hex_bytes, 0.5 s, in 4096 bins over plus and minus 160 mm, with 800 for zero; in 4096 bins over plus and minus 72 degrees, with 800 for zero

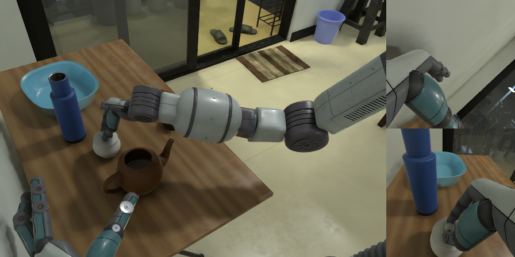R -251 754 762, -44 89 -12, -25 0 97, 5, tips 22 40 153, 24 75 155, 9 56 79. L -154 444 304, -5 -1 100, 96 26 5, 119, tips 21 13 152, 30 -130 154, 6 -130 154. Camera 1549, 2 69 72, 100 -4 0

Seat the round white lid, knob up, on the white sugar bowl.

8027FF7FE8108007E1EAF7F17398287E28CA82C800800800800800800800800800000800800800800800800800800800
